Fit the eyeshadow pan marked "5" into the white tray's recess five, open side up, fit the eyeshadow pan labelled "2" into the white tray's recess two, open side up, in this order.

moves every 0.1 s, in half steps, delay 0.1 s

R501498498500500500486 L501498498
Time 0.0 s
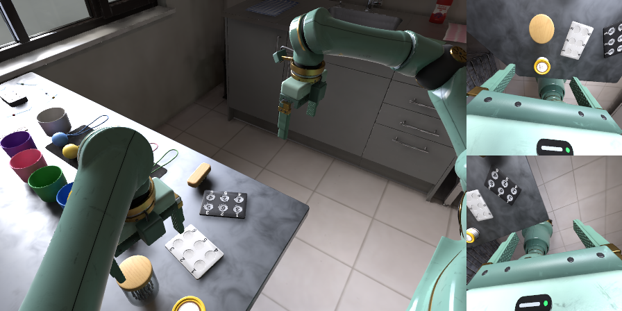C543 R535610398501600500568499574110e605573398 L461616319499600500568500573110e462581249

R490508498502504501500 L498498495
R472526494504512502473 L491500490
R452542490503516503500 L486500483
R437556485503518503485 L481500479
R430562485505518504500 L480498476
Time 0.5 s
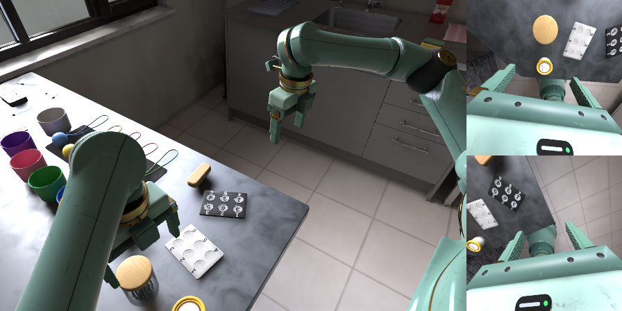C543 R528617397499600502574499567068e600575398 L459616317499600500568500573110e462581247

R428564486505518504486 L478498475
R427564483505518504500 L478498475
R427564483505518504485 L480500476
R428564486507516505500 L480500476
R428564486507516505495 L478500475
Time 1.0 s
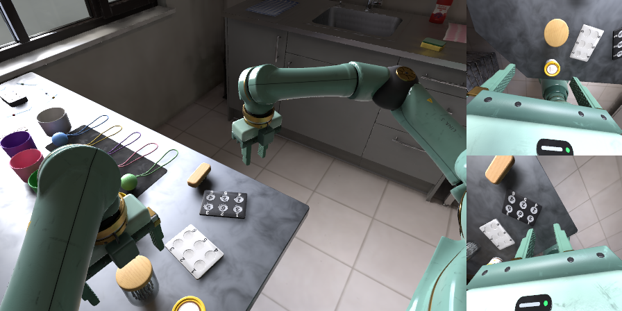C543 R508635393498600507584498554038e583583395 L453616311499600500568500573110e461582242

R428564484505518504500 L478498475
R428564486504518506500 L480498476
R426564485506518507500 L480498476
R428562486507518505500 L481500474
R438554486505518504500 L484500478
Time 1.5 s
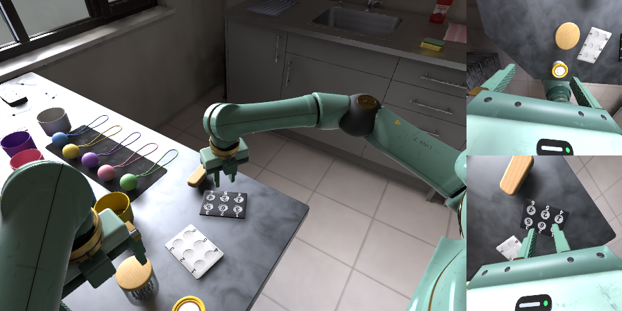C543 R488653389497599512592499539033e564594385 L447616304499600500568500573110e461584236

R452542490505516504500 L488498484
R472524494505512504500 L493498490
R488508497
hold
hold
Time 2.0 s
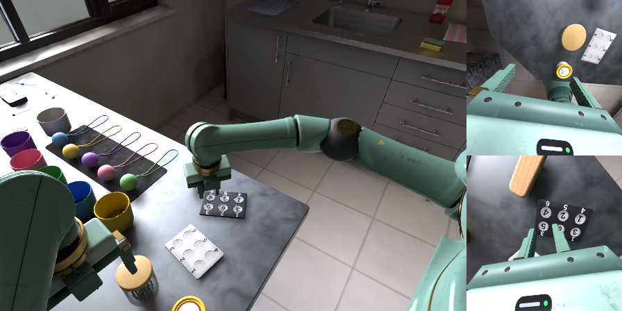C543 R479660387496599515596500529033e554601374 L444616301499600500568500573110e461584234

hold
hold
L501498498
L501496498501500498500
hold
hold
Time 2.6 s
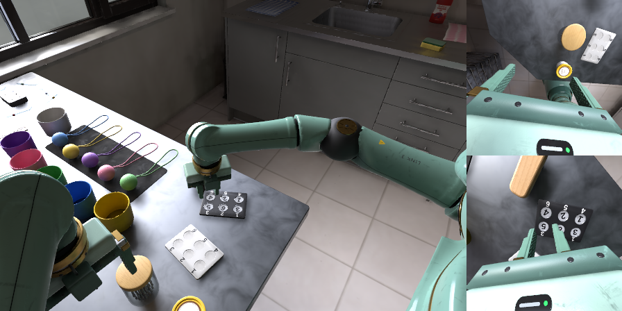C543 R479660387496599515596500529033e554601374 L444616301500600500568500573110e461584234

R500502500
R496524498494494499500
R493546495490490498500
R495546498495492498500
R499532497
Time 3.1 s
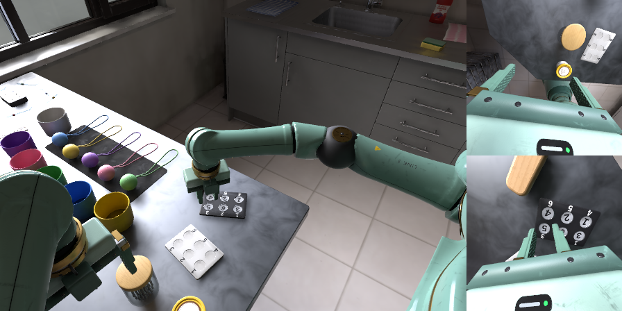C543 R478667387496599510594500534033e552605373 L444616301500600500568500573110e461584234

R501520498500500500500 L503498499
R502514501
R500508500
R500504500
R501502498
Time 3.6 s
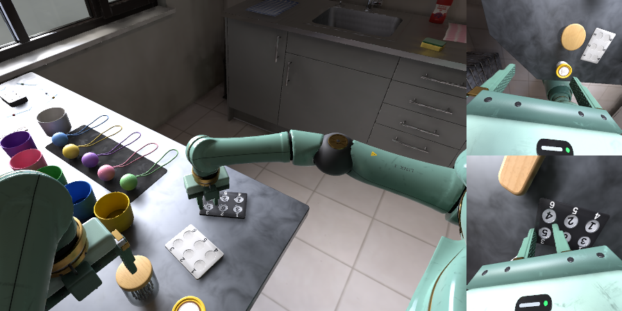C543 R478672387497599510594500534033e551609372 L444616301500600500568500573110e461584234

hold
hold
R501500498500500500490
hold
hold
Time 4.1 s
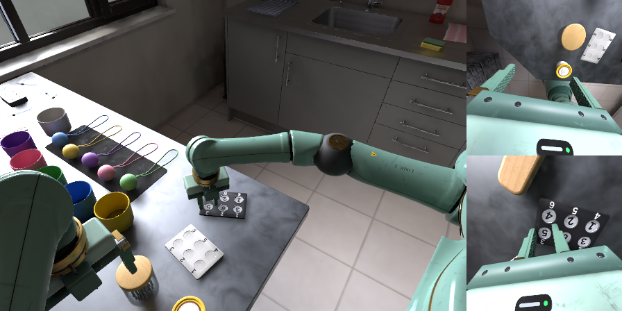C543 R478672387497599510594500534025e551609371 L444616301500600500568500573110e461584234

hold
hold
R502500501500500500497
R502500501500500500506
hold
R500500500
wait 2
R500492500
R500482496499498502500
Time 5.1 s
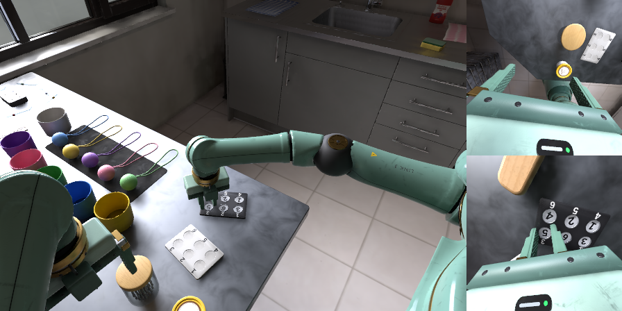C543 R478672387497599510594500534025e551609371 L444616301500600500568500573110e461584234

R498470480499488502500
R496464459500476500500
R493472436501470498500
R489482416500468500500
R486496407500468500500
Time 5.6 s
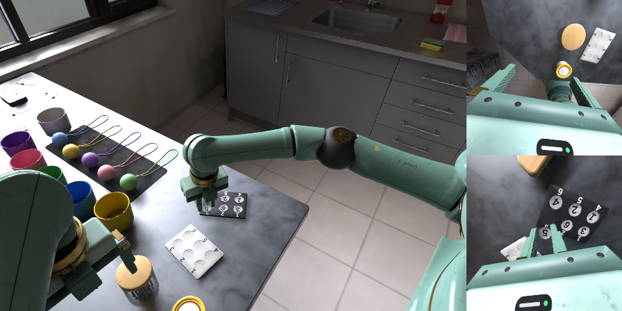C543 R477665379495599509588500548025e552605372 L444615301500600500568500573110e461584234

R487508409500470500500
R491520426498470499500e486506477
R493524447498470499500
R497516472500482500500
R500506491
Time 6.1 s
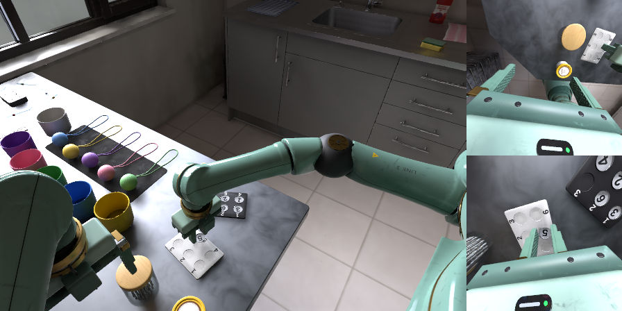C543 R473668358493599507570500571025e548606366 L444616301500600500568500573110e461584234

hold
hold
R500504500
R499510497
R499510497
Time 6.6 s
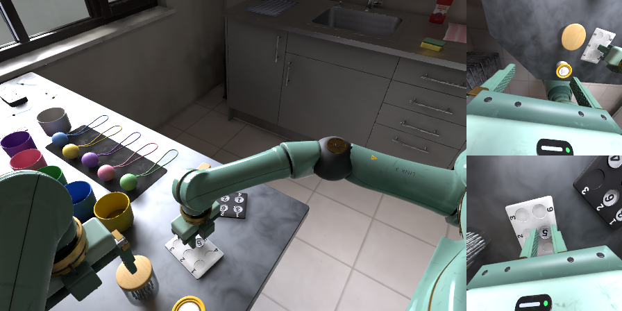C543 R473670357493599507568500573025e548607366 L444616301500600500568500573110e461584234

R500506500
R502504501
R502504501
hold
hold
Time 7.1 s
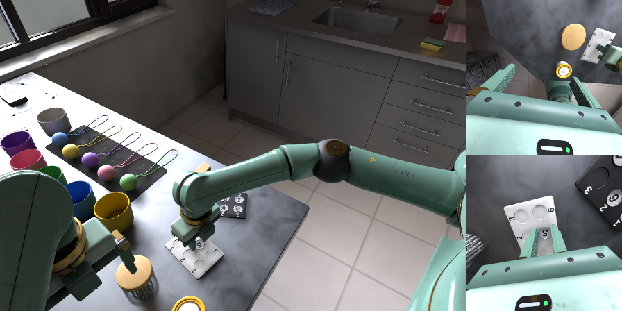C543 R473672356493599507568500573025e548608365 L444616301500600500568500573110e461584234

R501500498
hold
hold
R500500500
hold
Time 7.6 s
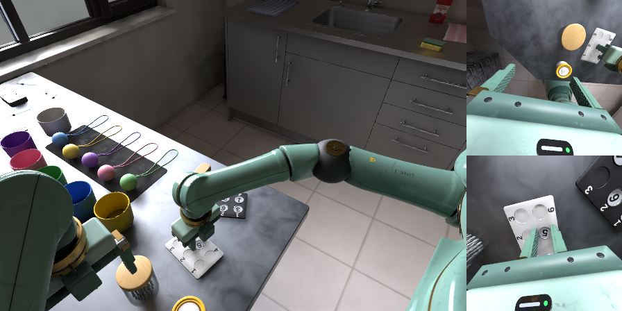C543 R473672356493599507568500573025e548608365 L444616301500600500568500573110e461584234

hold
R501498498
R503498499
hold
R502500501
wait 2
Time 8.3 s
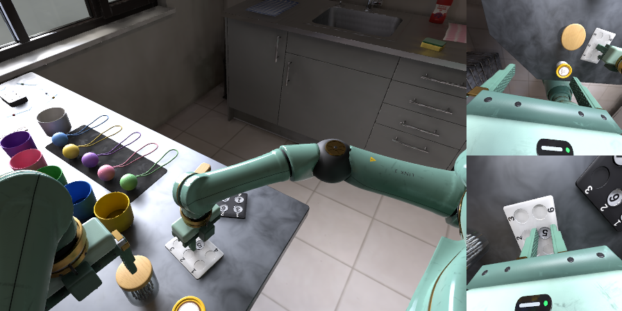C543 R473672356493599507568500573025e548608365 L444616301500600500568500573110e461584234

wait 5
R502500501500500500510
R502500501500500500508
hold
hold
R501496498
R501488498
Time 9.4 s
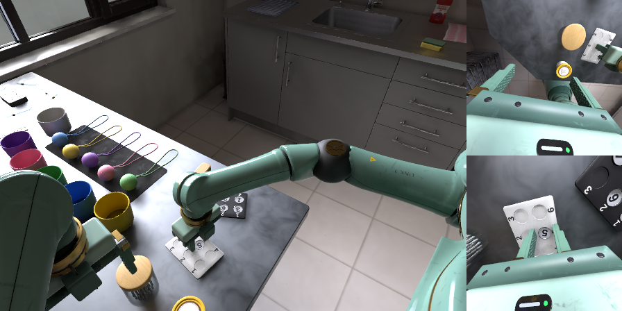C543 R473672357493599507568500573033e548608366 L444616301500600500568500573110e461584234

R506476511
R514466532
R524468554
R531478573
R535488581
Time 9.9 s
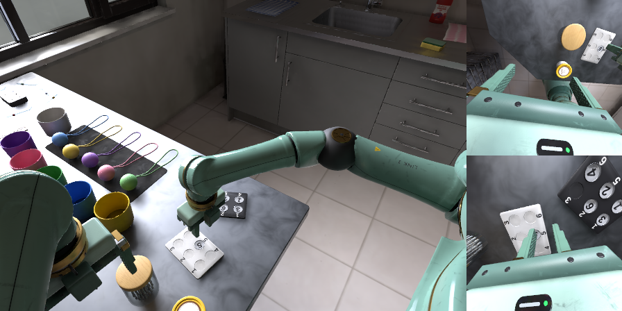C543 R477666365492599507568500573033e551605371 L444616301500600500568500573110e461584234

R536494583
R537500584
R537506584500498500500
R532510575
R525514557e521506522
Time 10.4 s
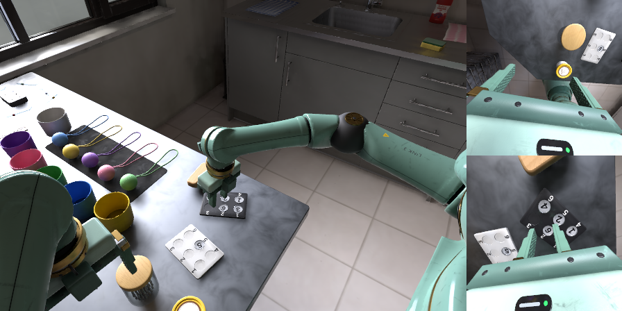C543 R487666388492599507568500574033e562605385 L444616301500600500568500573110e461584234

R515512535e512502512
hold
hold
R501498498
hold
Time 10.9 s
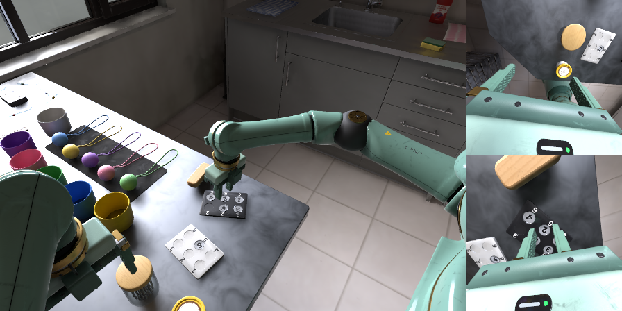C543 R489668394493599507568500574033e565606388 L444616301500600500568500573110e461584234

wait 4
R501508498
R499518497
R501520498
R501514498
R503508499
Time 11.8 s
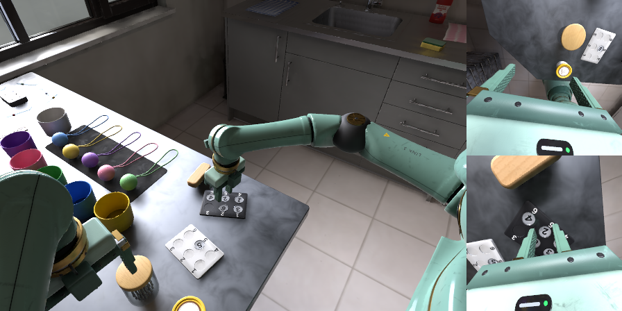C543 R489671394493599507568500574033e565608388 L444616301500600500568500573110e461584234

R501504498
R500502500
hold
hold
R501500498500500500489
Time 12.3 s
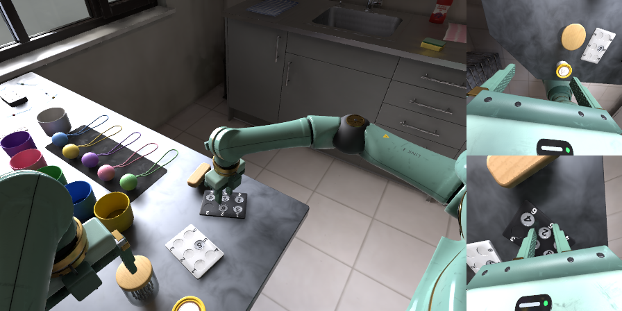C543 R489672394493599507568500574033e565609388 L444615301500600500568500573110e461584234

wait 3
R502500501500500500496
hold
hold
R500492500
R500482496499498502500
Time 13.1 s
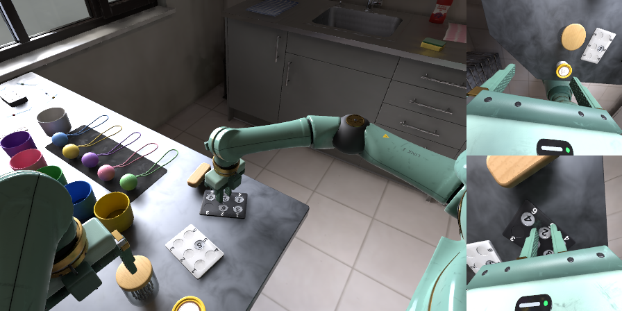C543 R489672394493599507568500574025e565609388 L444616301500600500568500573110e461584234

R493474482499486502500
R484470462500472500500
R472474440500466500500
R463480425500466500500
R461488420500468500500
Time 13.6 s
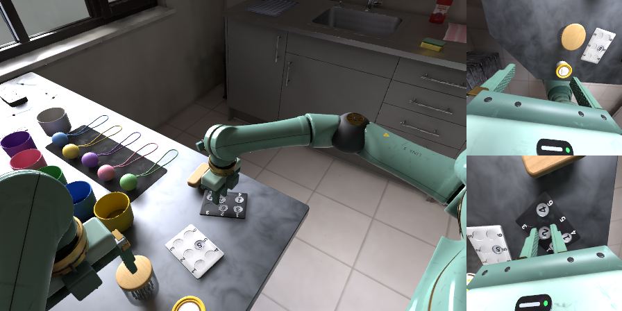C543 R485666386491599505554500584025e562607385 L444616301500600500568500573110e461584234

R460494417500466500500
R461498415502466501500
R461502415502466501500
R460508417499466502500
R463512420499466502500
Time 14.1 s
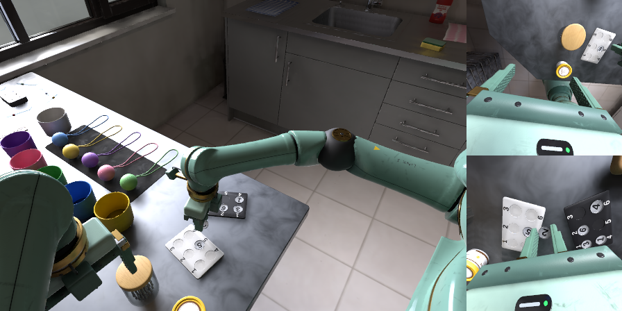C543 R474665364490599503525500597025e551608371 L444616301500600500568500573110e461584234

R470518434500466500500
R479520454502468501500
R489514475501480503500
hold
hold
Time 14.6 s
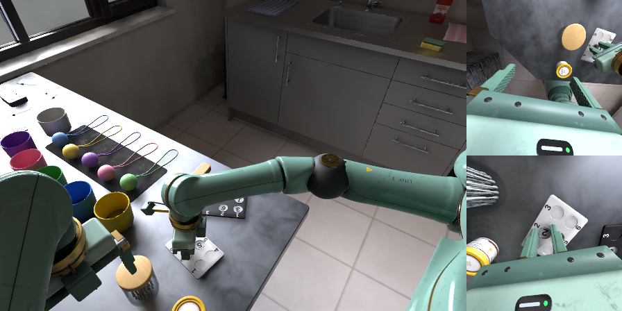C543 R467669349490599500497500600025e544612358 L444616301500600500568500573110e461584234

hold
R500502500
R500508500
R500508500
R500506500
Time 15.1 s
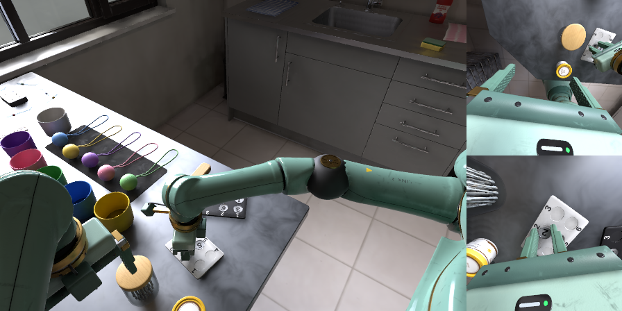C543 R467670349489599500497500600025e544613358 L444616301500600500568500573110e461584234

R501504498
R503504499
hold
R502502501
hold
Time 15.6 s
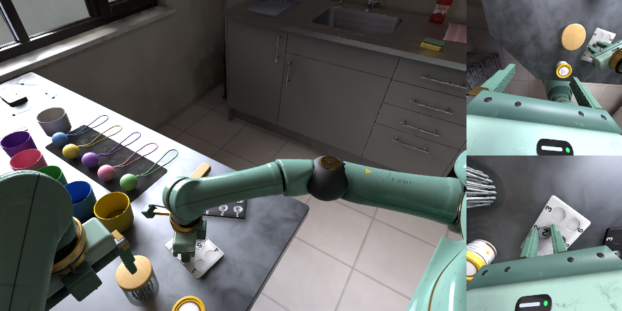C543 R467672349489599500497500600025e544613358 L444616301500600500568500573110e461584234

hold
R500498500500500500510
R500498500500500500508
hold
R503490499
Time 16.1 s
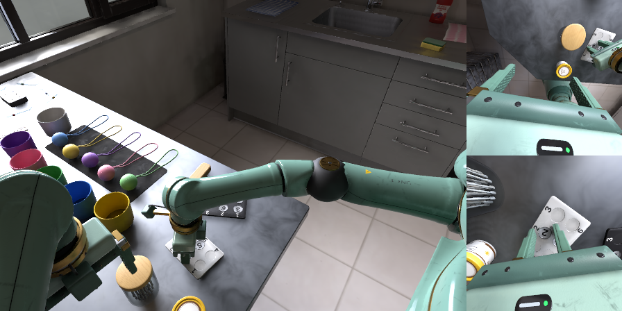C543 R466672349489599500497500600033e544614357 L444616301500600500568500573110e461584234

R504476500
R512446499e507464518
R519420495e513448530
R525414498e515448531
R523424497e514456523
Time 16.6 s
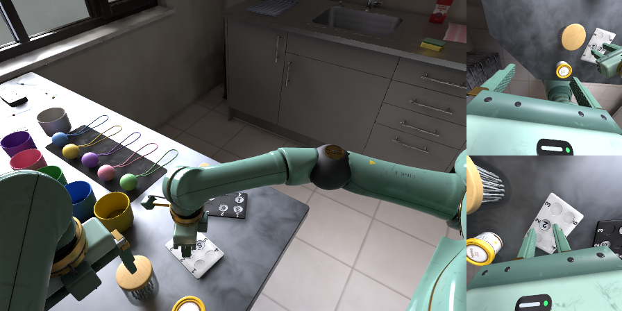C543 R469661349489599500497500600033e546607361 L444615301500600500568500573110e461584234

R514452497
hold
hold
hold
hold
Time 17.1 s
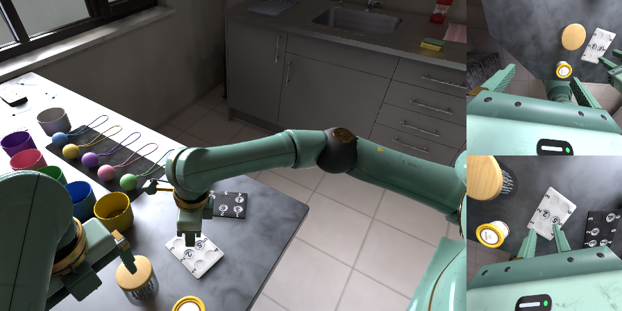C543 R472651348489599500497500600033e548601365 L444616301500600500568500573110e461584234

hold
hold
hold
hold
hold
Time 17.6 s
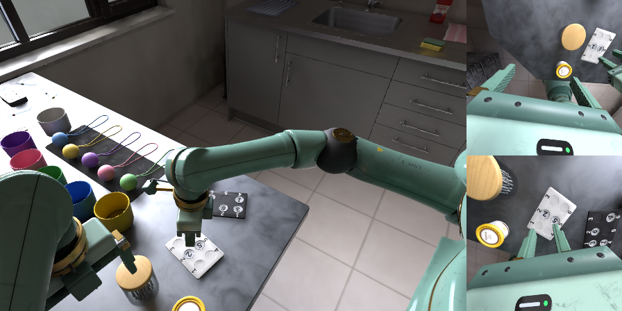C543 R472651348489599500497500600033e548601365 L444616301500600500568500573110e461584234

hold
hold
hold
hold
hold
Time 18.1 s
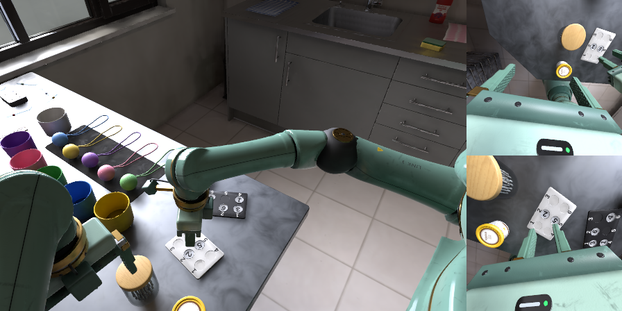C543 R472651348489599500497500600033e548601365 L444616301500600500568500573110e461584234

done
